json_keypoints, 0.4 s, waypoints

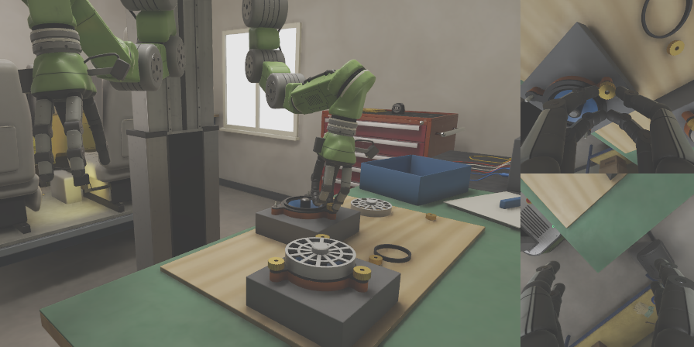R 357 -502 235, 15 2 -99, 78 -61 11, 126, tips 18 -74 147, 18 74 147, -18 74 147, -18 -74 147. L 478 -43 99, -11 -13 -99, 76 -65 0, 20, tips 19 17 147, 18 -19 147, -18 -7 143, -18 7 143. Base. Camera 907 -726 351, -65 72 -23, 74 67 1
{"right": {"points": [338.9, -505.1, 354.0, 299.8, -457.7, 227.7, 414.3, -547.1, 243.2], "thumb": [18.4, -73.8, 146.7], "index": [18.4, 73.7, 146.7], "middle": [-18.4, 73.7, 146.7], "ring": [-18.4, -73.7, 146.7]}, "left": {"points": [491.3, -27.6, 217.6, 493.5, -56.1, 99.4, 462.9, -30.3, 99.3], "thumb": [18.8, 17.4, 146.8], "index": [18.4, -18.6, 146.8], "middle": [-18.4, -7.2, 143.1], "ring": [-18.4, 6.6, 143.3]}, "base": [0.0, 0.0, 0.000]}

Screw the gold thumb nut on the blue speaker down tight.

{"right": {"points": [339.0, -505.2, 354.0, 299.8, -457.8, 227.6, 414.4, -547.2, 243.1]}, "left": {"points": [489.5, -26.6, 219.3, 508.7, -51.5, 101.0, 461.5, -41.4, 101.1], "thumb": [18.8, 23.0, 146.9], "index": [18.4, -23.6, 146.9], "middle": [-18.4, -16.0, 144.0], "ring": [-18.4, 15.4, 144.2]}}
